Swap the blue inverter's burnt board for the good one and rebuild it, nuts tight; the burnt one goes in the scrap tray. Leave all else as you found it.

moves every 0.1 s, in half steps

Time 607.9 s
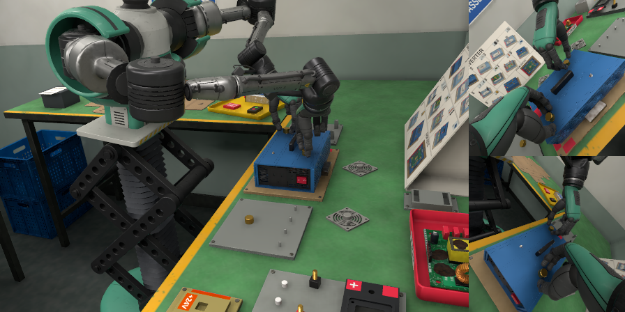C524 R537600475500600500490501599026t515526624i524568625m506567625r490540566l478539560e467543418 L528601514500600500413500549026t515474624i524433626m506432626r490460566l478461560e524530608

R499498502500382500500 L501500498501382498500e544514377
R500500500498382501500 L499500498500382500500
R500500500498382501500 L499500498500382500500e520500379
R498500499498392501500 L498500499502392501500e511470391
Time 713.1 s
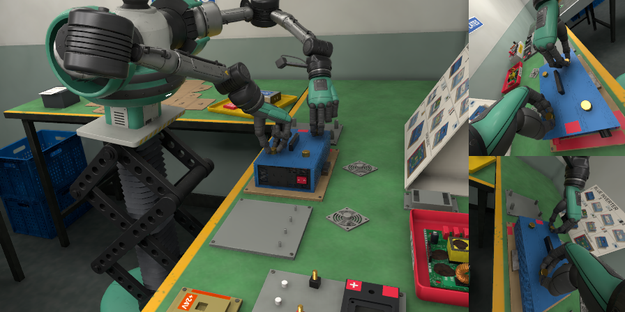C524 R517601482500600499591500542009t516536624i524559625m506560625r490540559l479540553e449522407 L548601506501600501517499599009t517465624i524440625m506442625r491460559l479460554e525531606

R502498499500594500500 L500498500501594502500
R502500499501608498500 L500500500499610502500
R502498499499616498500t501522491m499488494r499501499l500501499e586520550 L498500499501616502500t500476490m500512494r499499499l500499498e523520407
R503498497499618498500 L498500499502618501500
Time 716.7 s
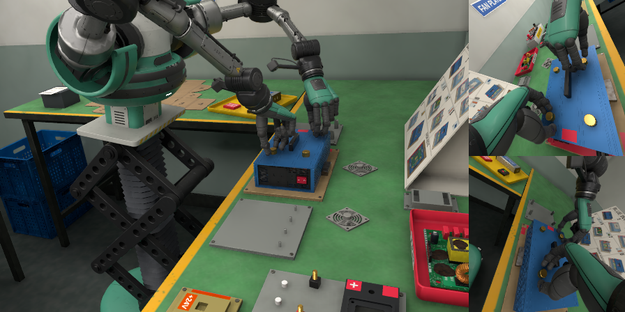C524 R518601482500600499567500574027t515526624i524567625m506568626r490540566l478539559e454501418 L548601507500600500477500597027t515474624i524433625m506432625r490460566l479461560e524526608

R498500499500470500500m500499500 L499500498500470500500
R499500498500468500500e486578461 L499500498500470500500e499510504
R500500500500468500500 L499500502500468500500
R500500500500468500500e489566478 L499500502500466500500e500524506
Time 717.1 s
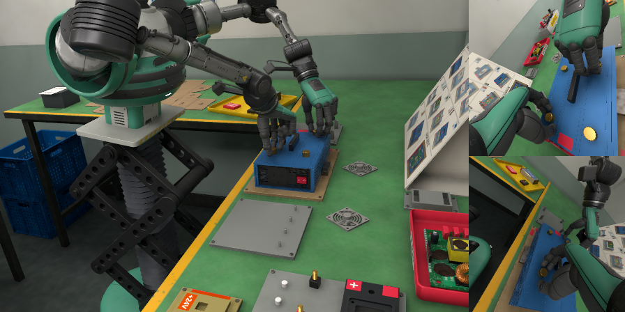C524 R518601482501600499549500587026t515526624i524567625m506567625r490540566l478539559e452515410 L547602506500600501457499590027t515474624i524433625m506432625r490460566l479461560e523527608

R499500502500448500500e504578485 L498500501500448500500e502540501
R501500498499420502500 L498502499500420500500e509548490
R501500498499396502500 L501500498499398498500
R501498502500386500500 L501500498499386498500
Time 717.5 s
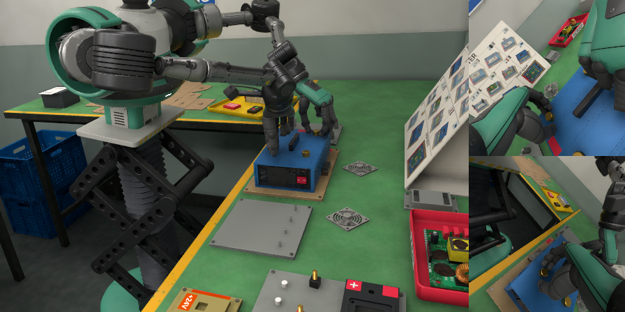C524 R518601482500600499495501600026t515526624i524567625m506567625r490540566l478539559e456529410 L547602506500600500415500553027t515474624i524433625m506432625r490460566l479461560e525535606

R499500504502396501500e568526548 L501498498499394498500e528512421
R499500502502416501500 L498498499501416498500
R500498500500446500500 L498498499501446498500
R498500499498474499500
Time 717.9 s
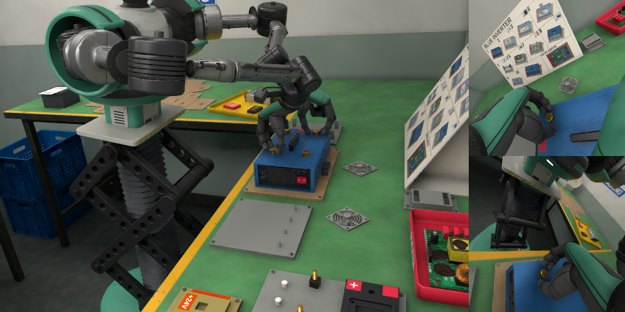C524 R518601482500600500447500585026t515526624i524567625m506567625r490540566l478539559e467533418 L547602506501600500400501504027t515474624i524433625m506432625r490460566l479461560e529537593

hold
L500500500502500501500
hold
hold
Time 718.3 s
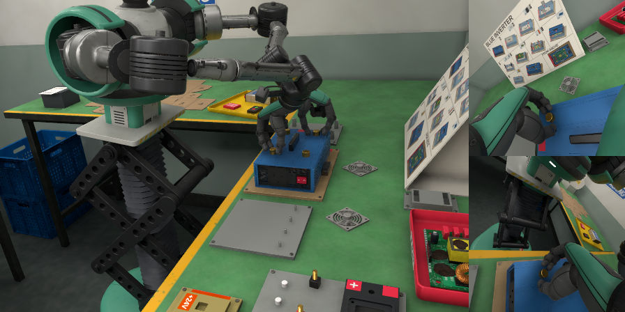C524 R518601482501600500445501584026t515526624i524567625m506567625r490540566l478539559e468533418 L547602506501600500400501504027t515474624i524433625m506432625r490460566l479461560e530538591

Rt500502500i500498500m500497500 Lt500497500i500502500m500503500
R501500502500502500500t500505500i500495500m500495500 L498498499t500495500i500505500m500505500
R501500502500504500500m500495500 L498498499500504500500t500495500m500505500
R500500500500508500500t500504500i500495500m500494500 L500498500500508500500t500495500i500505500m500505500
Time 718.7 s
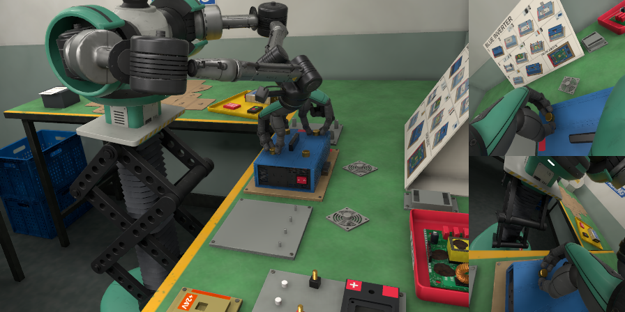C524 R518601482501600500447501585017t515530624i524563625m506562626r490540566l478539559e468533418 L547602506501600501400501505017t515470624i524437625m506437625r490460566l479461560e530538591

R498500499500520500500t500504500i500495500m500494500 L500498500500520500500t500496500i500505500m500505500
R498500499500538500500t500504500i500495500m500497500e475490479 L500500500500538500500t500496500i500505500m500505500
R501500498500570500500t500499500i500495500m500500499 L499500502499570502500t500501500i500505500m500501500e483484562
R501500498500598500500t501505498i499498499m500496498 L498500501501598502500t501490497i499504499m500504498r500500499l500500499
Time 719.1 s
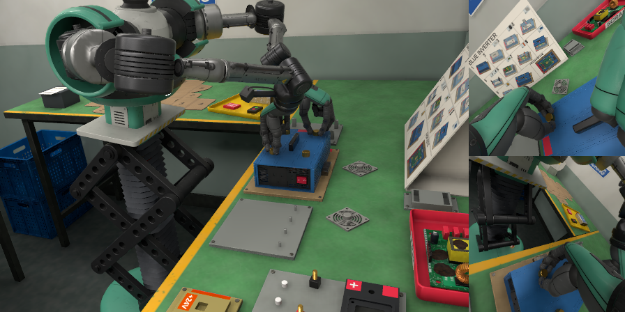C524 R518601482500600499479501598013t514532624i525559626m506561626r490540566l478539559e463531414 L548601506500600501408500539013t515469625i524441626m506440626r490460566l479461560e528536598

R501500498501612498500t502515495i498494497m500490496r500500497l501500498e427468455 L498500501501612502500t502480493i498507497m500509496r500500497l500500497
R501498498501612498500t503523491i497489495m499487494e440442469 L498500501501612502500t502474490i497512495m499513494l501500497e476470551
R501498498501594498500t503523491i497487495m499487494r500500497l501500497 L499498502498594501500i498512495m499513493r500500497e485454525
R501498498501574498500r500500497 L502498501498572501500t502477491r500500497l501499497
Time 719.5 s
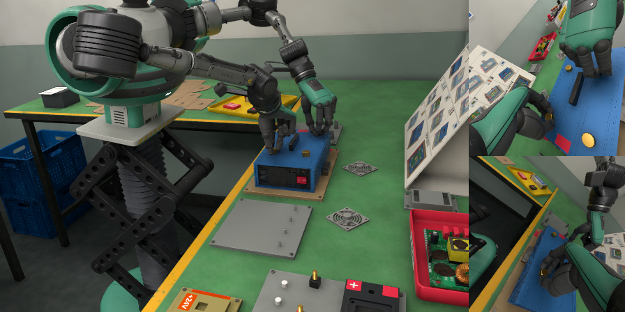C524 R518602482500600499547501588009t515535623i524559625m506558625r490540563l479539556e451522408 L547601506500600501455499589009t515465624i524441625m506440625r490460562l479461557e523530608

R501496498501560498500r500500497l501500498 L502498501498560499500e499476498
R501498498501558498500t501521491r500500497l500500498e495458509 L502498501500558500500r500500497l500500498
R500498500500560500500r500500497l500500498e489500493 L502498501500560500500r500500497l500500498
R500498500500564500500e488546482 L502498501502564501500e505514497
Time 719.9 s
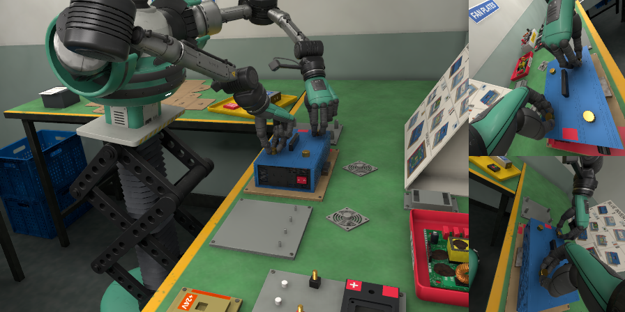C524 R517602482500600499578500562009t515535623i524559625m506558625r490540559l479539554e450515409 L547601506501600500494500600009t516465624i524442625m506441625r491460559l479460553e524529608

R501498498500566500500t501521492r500501497l500501498e489566480 L502498501502566501500
R501498498500576500500e505568489 L501498498502574501500m500512494r499499499l500499498e515536467
R501498498500594500500 L502498501501592502500
R502498499500610500500r500501499l500501499 L502498501501610502500
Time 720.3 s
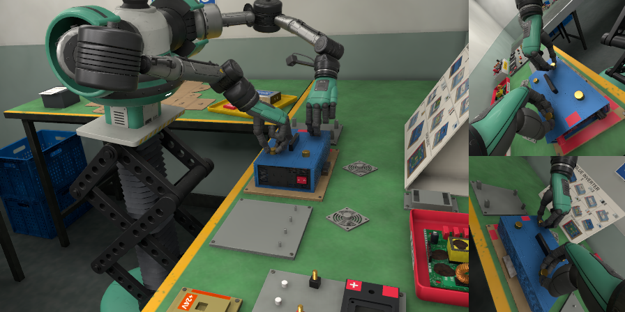C524 R517601482500600500600500510009t515535623i524559625m506558625r490541557l479540552e451527407 L548601506501600500549499587009t515465624i524442625m506440625r490459557l478459551e527535601

R502498499501616498500e586520550 L500498500501618502500r500499499l500499499e527520402
R502498499499618498500 L501498498502618501500
R501498498498618499500t501523491i498489495r499501499l500501499e592520573 L498498499502618501500
R501498498500618500500e581524576 L498498499502618501500m499513494r500498499
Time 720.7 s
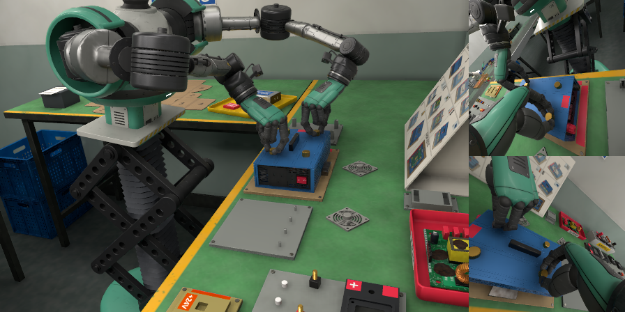C524 R518602483501600500576500435009t515534624i524557625m506557625r490542556l478542551e468532419 L548601506500600499597500525009t515465624i524442625m506440625r490458556l478458551e531539581

R501498498500618500500e573494582 L498498499504620501500
R499498498499610502500i498491497r500501500e561466581 L498498499504610499500
R499496498499588502500e542454565 L498498499504590499500
R499496498499562502500e525464544 L498498499502562499500
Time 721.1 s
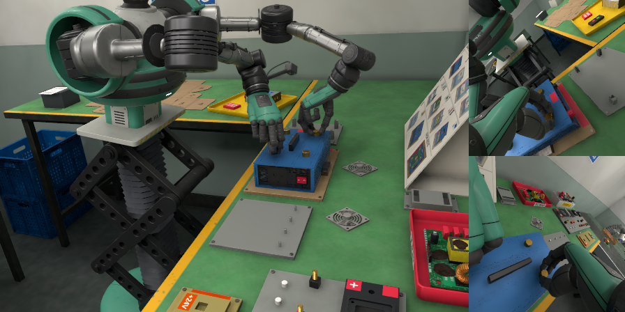C524 R518602483501600500518500402009t514534624i524557625m506558625r490543556l478542551e480528433 L548602506500600499590500457009t515465624i524442625m506441625r490457556l478458551e530538564

R499496498500532500500 L498498499502532499500
hold
hold
hold
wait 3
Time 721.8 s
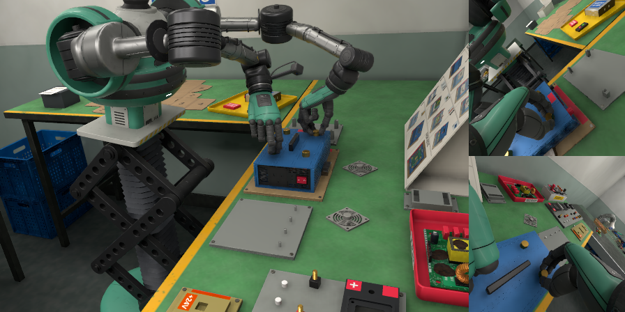C524 R518602483501600500509500400009t513534624i524557625m506558625r490543556l478542551e482526436 L548602506500600500587500450009t515465624i524442625m506441625r490457556l478458551e530538561

L498496501
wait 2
Rt502515495i499495498m500493496e498488499 Lt501486495i498507497m500507497
R499498498t500502500i500499500m500499500e500482506 Lt500498500i500501500m500501500
R499498498499498502500t500499500i500501500m500501500e500480506 L498498501500498500500t500501500i500499500m500499500
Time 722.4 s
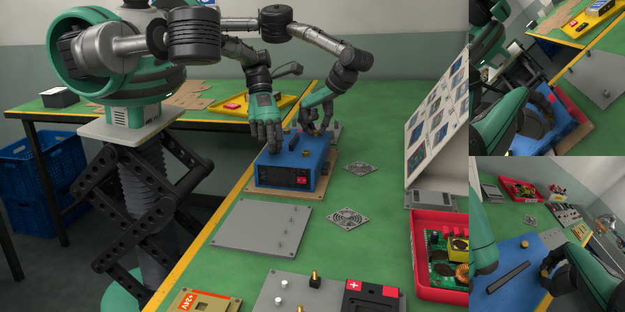C524 R518601483501600500509500400010t513533624i524557625m506558625r490543556l478542551e482525437 L548602506500600500587500450010t515467624i524442625m506440625r490457556l478458551e530537561

R499498498499494502500t500499500i500502500m500501500e499480504 L498498499500494500500t500501500i500498500m500498500
R499498498500482500500t500499500i500502500m500502500e495480496 L498498499500480500500t500501500i500498500
R498500499500462500500t500499500i500503500m500503500 L500498500500462500500t500501500i500497500m500497500
R500500500500430500500t500494499i500507500m500508500r500499502l500499502 L499500502500430500500t500506499i500493500m500494500r500502502l500501502e506504545
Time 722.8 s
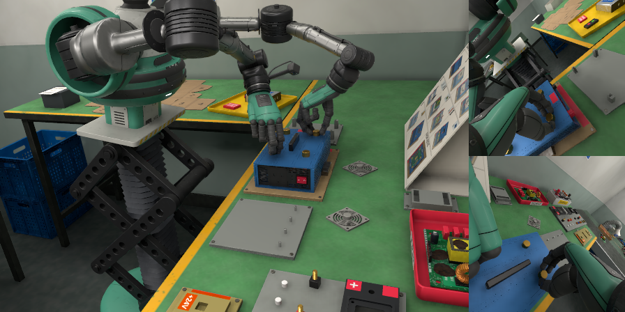C524 R518601482501600499522499402016t514529625i524560625m506561626r490543556l478542551e481521436 L548601506500600500593500462015t515469625i524439625m506438625r490457556l478458551e530538563

R498500499499402502500t501494499i500507500r500499504l500499503 L499500502498402499500r500501504l500501503
R498498499499386502500t501496500l501498506 L499498502499386498500t500504500r500503505l501502506e506500599
R498498499499382502500t501500501r500499506l501499504 L499498502498382499500i499498500r500501506l500501504
R500498500500382500500l500500503 L499498502498382499500r500500504l500500502e492494614
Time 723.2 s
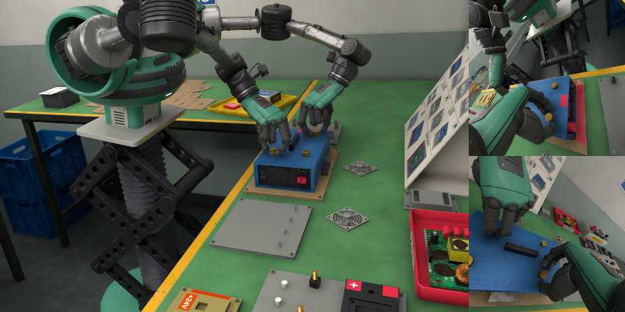C524 R518601482500600499581500442028t514524624i524567625m506567626r490541561l478540556e471516425 L548601506501600501594499533026t515474624i524433625m506433625r490460562l478460556e531538580

R500498500502384501500r500499505l500500502 L500498500496382499500r500499503l500500502
R498500499502384501500r500500502e413486437 L498496499497382497500r500500502e475478607
R498500499502386501500r500500502 L498498501496386499500r500500502
R501498498502402501500l501500501e453468483 L498496499496404499500l501500501
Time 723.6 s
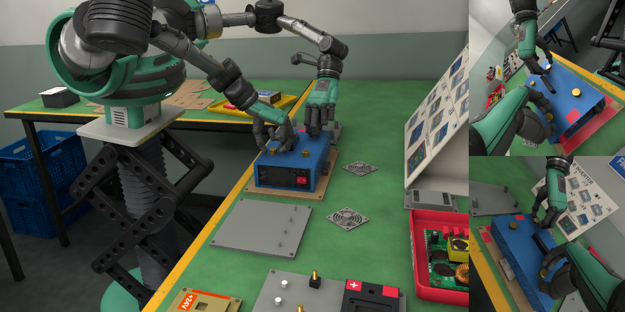C524 R517602482500600499598501519027t515526625i524567625m506567626r490541565l478540558e455513413 L548601506501600501541498591027t515474624i523432625m506433625r490459565l478460558e527535601

R501498498502424501500 L498500499496424499500r500500501l501500501e483462541
R499500502502434501500m501503500 L498498499498434499500
R501502502502442501500m501504501l500499501 L499500502498442499500l500501501
R506498500500454500500e518448540 L499498502498452499500
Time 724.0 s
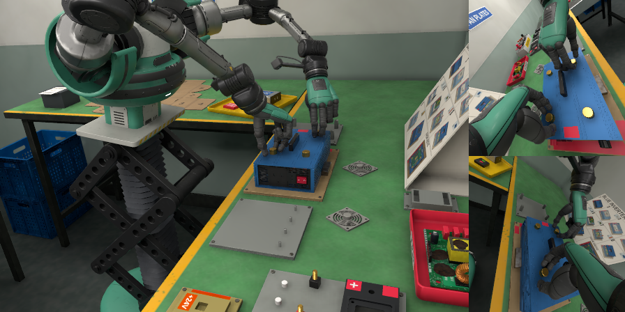C524 R517602482500600500578501563027t515526625i524567625m506568625r490541566l479540559e454502417 L547601506500600501494499600027t515474624i523432625m506433625r490459566l479461559e524528607

R507496498501466498500 L500498500498464499500
R502498501501468498500 L498498499500468500500
R498500499500468500500 L497500497500470500500
R498500499499468502500e484574458 L499500498500470500500e499504502
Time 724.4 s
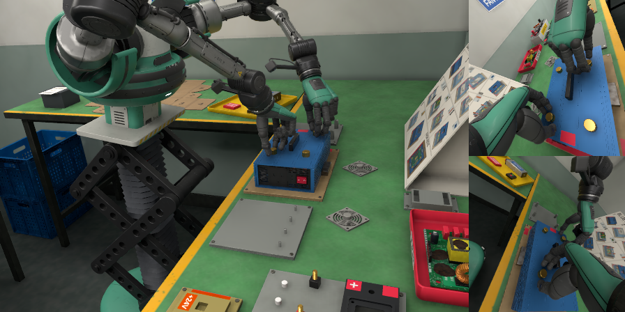C524 R518601482501600499561500579027t515526625i524567625m506568626r490541566l478539559e453508413 L547601506500600500470500595027t515474624i523432625m506433625r490459566l479461559e523525608

R500500500500470500500 L500500500500470500500e499516504
R500500500500470500500e492562477 L499500502500468500500e501514502
R499498502500454500500e501576482 L498500501500454500500e502534501
R496504499499426502500 L498506501502426501500e508552492
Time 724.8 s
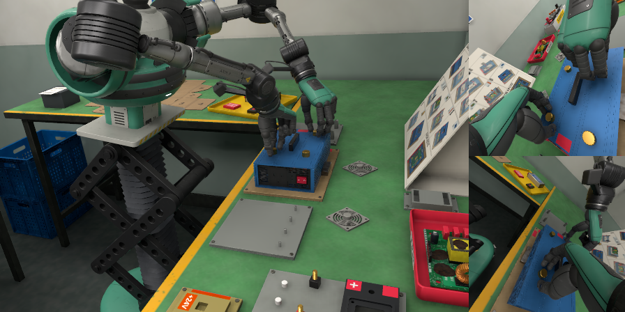C524 R517602482500600499540501592027t515526625i524567625m506568626r490541566l478539559e452522408 L547602506500600501448500586027t514474624i523432625m506433625r490459566l479461559e524529608

R503496497500400500500 L501498498500400500500t501500500
R500502500500388500500 L501500498499388498500
R499500502502392501500 L501500498499392498500
R499498502500412500500e562516546 L501498498499412498500e522510425
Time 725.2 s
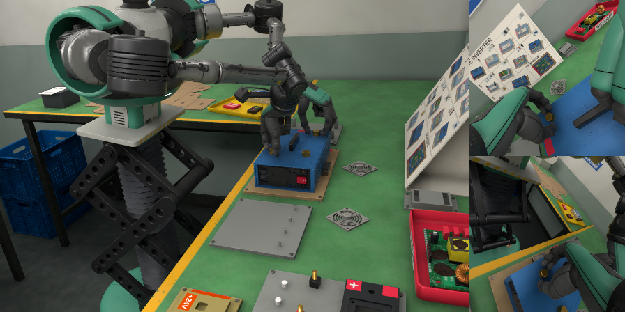C524 R518601482501600500471500596027t515526625i524567625m506568626r490541566l478539559e462532414 L547602506500600500405500531027t515474624i523432625m506433625r490459566l479461559e528536599

R499498502500438500500 L498500499501440498500
R500498500498468499500 L498500501502470499500
L496502501502490501500
R500500500
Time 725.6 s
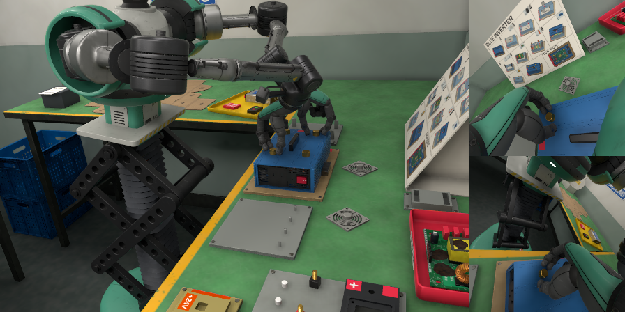C524 R518601482501600500445500584027t515526625i524567625m506568626r490541566l478539559e468533418 L547602506501600500400501504027t515474624i523432625m506433625r490459566l479461559e530537591

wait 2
L500498500500500500500
hold
L502498501
L502500501
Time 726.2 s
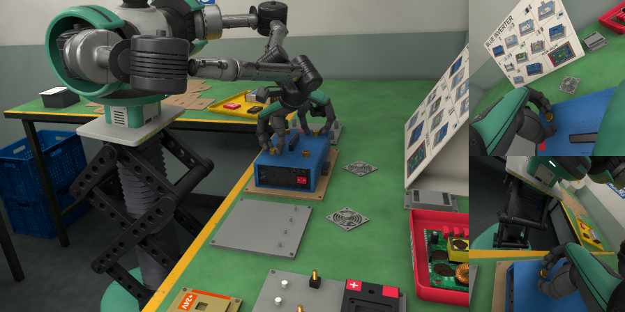C524 R518601482501600500445501584027t515526625i524567625m506568626r490541566l478539559e468533418 L547602506500600500400500504027t515474624i523432625m506433625r490459566l479461559e530537591

hold
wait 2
Rt500506500i499496501m500495500 Lt500495500i500504500m500505500
R498500499500502500500t500507500m500494500
R498500499500504500500t500506500i500494500m500494500 L500498500500504500500t500495500i500504500m500505500
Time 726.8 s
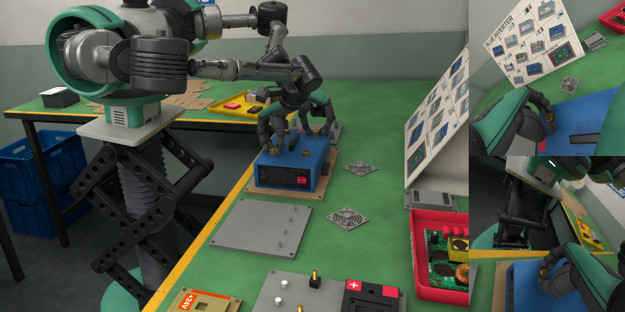C524 R518601482501600500446501584019t515530625i524564626m506564626r490541566l478539559e468533418 L547602506500600500400500504020t515471624i523435625m506436625r490459566l479461559e530537591

R498500499500508500500t500506499i500493499m500494499 L500498500500508500500t500496500i500504500m500505500
R500498500500520500500t500506500i500493500m500494500 L500498500500520500500t500496500i500504500m500505500
R500498500500538500500t501502499i500498499m500499499 L498500499500538500500t500501500i500504500m500505500
R500500500500570500500t501507497i499498498m500497498r500500499l500500499e454486465 L500500500501570502500t500501500i500505500m500500499e484486558
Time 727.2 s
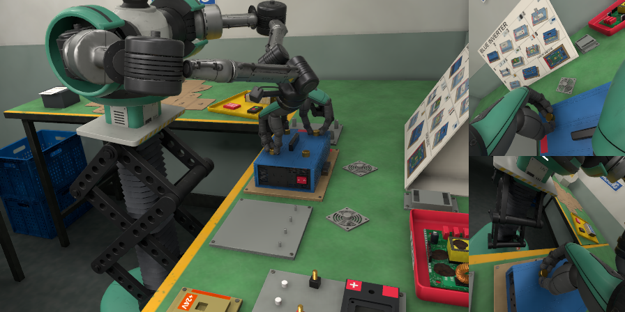C524 R518601482500600499458501591013t514532625i524560626m507561626r490541566l478539559e465533416 L548601506501600500402500518013t515469625i524439625m506441626r490459566l479461559e529537595

R501502498500598500500t502511496i499496498m499495497r500500497l501500497 L498500499501598502500t500495499i500501500m500502499
R501498498501612498500t501512496i499494498e427466455 L498500501501612502500t500491498i499502499m500504498r500500498l500499499
R500498500501610498500t501511497r500500497l501501497e441442472 L498500501499612502500t501487496i499504498m500506498r500500497l501500497e477468554
R500498500501592498500m500494498r500500497 L500498500498594501500i499506497m500507497l501499497e487450524
